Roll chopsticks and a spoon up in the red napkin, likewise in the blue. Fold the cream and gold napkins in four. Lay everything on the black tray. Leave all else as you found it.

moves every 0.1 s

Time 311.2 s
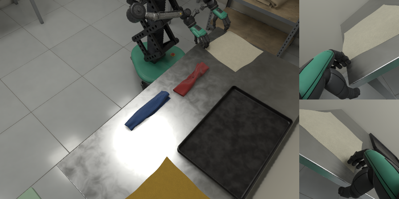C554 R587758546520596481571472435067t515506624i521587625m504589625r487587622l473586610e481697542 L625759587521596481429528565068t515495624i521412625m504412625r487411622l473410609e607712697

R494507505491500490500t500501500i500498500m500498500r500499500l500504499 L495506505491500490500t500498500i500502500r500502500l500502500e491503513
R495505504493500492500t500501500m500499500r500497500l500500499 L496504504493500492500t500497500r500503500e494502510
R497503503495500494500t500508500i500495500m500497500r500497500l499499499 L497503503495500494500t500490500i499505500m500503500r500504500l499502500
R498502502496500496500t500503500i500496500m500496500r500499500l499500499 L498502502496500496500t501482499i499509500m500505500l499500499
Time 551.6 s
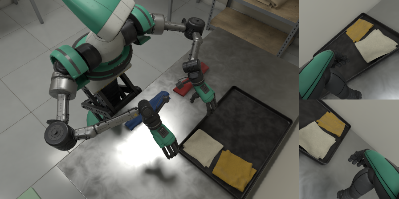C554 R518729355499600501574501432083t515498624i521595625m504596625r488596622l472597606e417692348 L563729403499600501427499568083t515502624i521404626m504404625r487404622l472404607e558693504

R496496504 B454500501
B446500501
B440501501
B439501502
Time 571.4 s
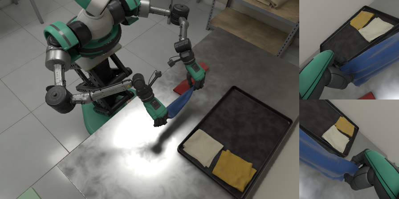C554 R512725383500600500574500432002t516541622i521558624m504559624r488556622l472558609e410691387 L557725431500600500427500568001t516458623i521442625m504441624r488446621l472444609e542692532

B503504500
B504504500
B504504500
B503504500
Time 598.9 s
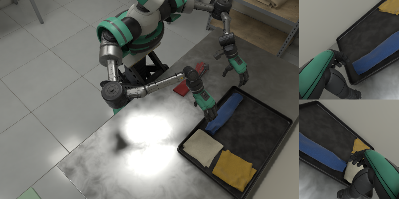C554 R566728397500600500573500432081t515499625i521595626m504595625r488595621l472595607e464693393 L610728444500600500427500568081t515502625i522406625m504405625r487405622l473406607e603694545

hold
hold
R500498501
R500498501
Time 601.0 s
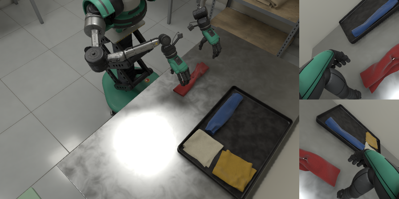C554 R540727448500600500573500432081t515499625i521595626m504595625r488595621l472596606e439693444 L585728495500600499427500568081t515502625i522406625m504405625r487405622l473406607e579694595

hold
hold
hold
hold
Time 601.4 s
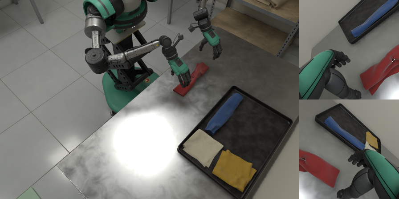C554 R541728446500600500573500432081t515499625i521595626m504595625r488595621l472596606e439693444 L586729494500600500427500568081t515502625i522406625m504405625r487405622l473406607e579694595

hold
hold
hold
hold
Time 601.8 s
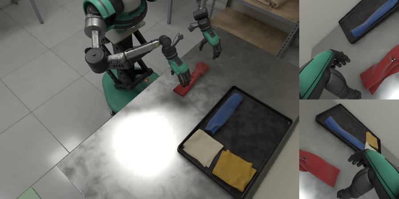C554 R541728447500600500573500432081t515499625i521595626m504595625r488595621l472596606e439693444 L585728494500600500427500568081t515502625i522406625m504405625r487405622l473406607e579694595

hold
R502510500 L499509499t500498500i499501500m500501500r500501500l499498499
R504520499 L499519498t500494501i499503500m500502500r500502500l499499500
R505524499 L499523497t500499500i500501500m500501500
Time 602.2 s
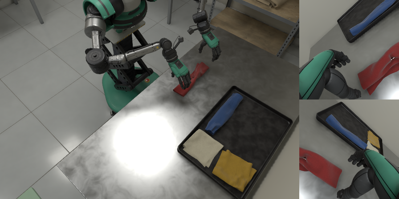C554 R542733447500600500573500432081t515499625i521595626m504595625r488596621l472596606e440694444 L585734493500600500427500568076t515498625i521408625m504406625r487406622l472406608e578695595

R506522499 L499522498t500496500i500503500m500502500r500502500l500499500
R505521500 L499520498t500501499i500501500
R503519500 L499519499t500499500i500502500r500502500l500502501
R502517500 L499517499499499500500t500494500i500504500m500503500
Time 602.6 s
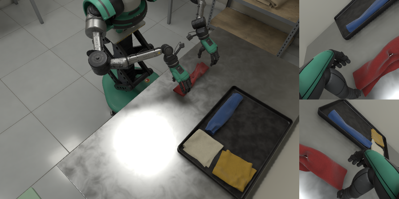C554 R544742446500600500573500432081t515499625i521595626m504595625r488596621l472596606e441698445 L585742493500600500427500568074t515497625i521409625m504408625r488408622l472407608e578699594

R502516500 L499516499t500498500i500501500m500501500
R502514500 L500514499500500500500t500501500i500499500m500501500
R501513500 L500513499
R500512500 L499512500
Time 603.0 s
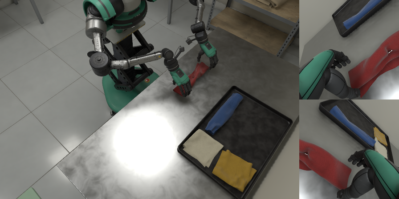C554 R544749446500600500573500432081t515499625i521595626m504595625r488596621l472596606e441701446 L585749492500600500427500568072t515497625i521410625m504409625r488408622l472408608e577702594

R500512500e500501500 L499511500
R500511500 L500511500e500501500
R500509500 L500510500t500501500r500501500
R500508501 L500508500t500496500i500502500m500501500
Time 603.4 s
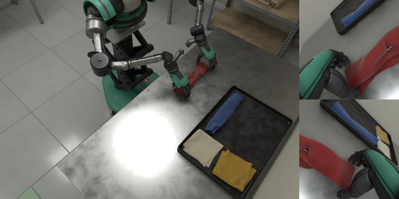C554 R544753446500600500573500432081t515499625i521595626m504595625r488596621l472596606e442702446 L585753492500600500427500568072t515497625i521410625m504409625r488409622l472408608e577703594

R500506501 L500507500t500499500i500501500
R500503500 L500504500t500497500i500502500m500502500
Lt500502500i500499500m500499500
Lm500499500
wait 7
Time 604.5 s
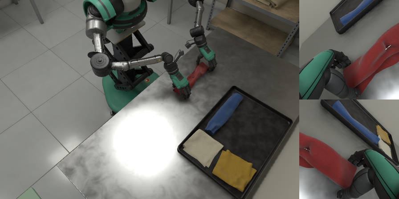C554 R544755446500600500573500432081t515499625i521595626m504595625r488596621l472596606e442703446 L585755492500600500427500568072t515497625i521410625m504410625r488409622l472408608e576704594

hold
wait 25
Rt500503500i500497500m500498500r500498500l500498501 Lt500498500i500502500m500502500r500502500l500502501
Rt500504500i500499500m500499500 Lt500497500m500501500r500506500l500505501
Rt500500499l500499500 Lt500501500i500501500m500501500r500501500l500503501
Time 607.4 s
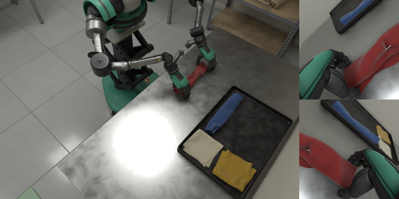C554 R544755446500600500573500432077t515502625i521593626m504594625r488594621l472594607e442703446 L585755492500600500427500568069t515495625i521411625m504411625r488413622l472412609e576704594

Rt500501500i499500500m500499500r500499500 Lt500500499i500501500m500501500r500502500l500501500
Rt500506501i500496500m500497500r500497500l500498501 Lt500495500i500503500m500502500r500504500l500503500
Rt500503500i500497500 Lt500498500m500503500r500501500l501500500
Rt500503500i500501500m500499500 Lt500497500m500502500r500503500l500503500
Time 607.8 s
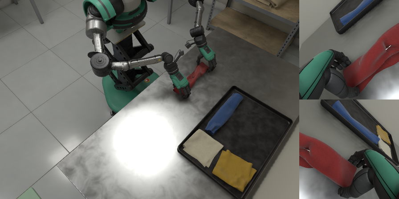C554 R544755446500600500573500432071t515505625i521591626m504591625r488591621l473592608e442703446 L585755492500600500427500568064t515493625i521414625m504413625r488415622l473413609e576704594

Rt500498500i500501500m500499500 Lt500499500r500498500l500501500
Rt500502500i500499500r500496500l500497501 Lt500499500m500501500l500499500
Rt500507500i500495500m500498500r500495500l500496501 Lr500498500l500497500
Rt500512500i500493500m500497500
Rm500496500r500497500l500498500
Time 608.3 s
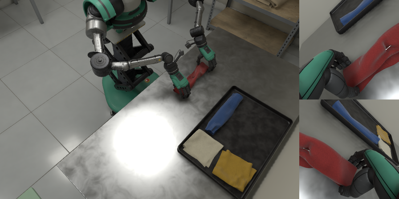C554 R544755446500600500573500432062t515511625i521587626m504589625r488587621l473588609e442703446 L585755492500600500427500568063t515492624i521414625m504414625r488413622l472412609e576704594

Rt500506500i500495500m500495500r500496500l500496500 Lt500499500r500504500l500504500
Rm500495500r500494500l500494500 Lt500494500i500503500m500502500r500506500l500506500
Ri500497500m500495500r500494500l500495500 Lt500499500i500501500m500501500r500502500l500501500
Ri500498500m500496500r500494500l500496500 Lt500495500i500503500m500502500r500503500l500502500
